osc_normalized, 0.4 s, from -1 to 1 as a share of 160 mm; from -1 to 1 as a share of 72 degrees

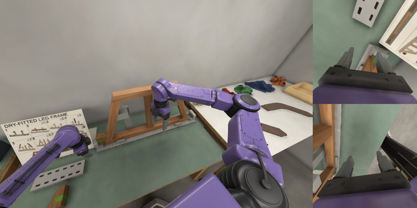R 428 -220 290, -18 13 -98, -93 -33 13, 69. L 558 188 142, 15 -1 -99, 98 11 14, 65. Base. Head -28 42. Camera 124 -39 758, 66 -35 -67, -47 -88 0

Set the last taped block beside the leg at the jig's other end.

[0.000, 0.000, 0.000, 0.000, 0.000, 0.000, -0.46, -0.279, 0.650, -0.104, -0.052, 0.039, 0.447, -0.47, 0.000, 0.000, 0.000, 0.000, 0.000]
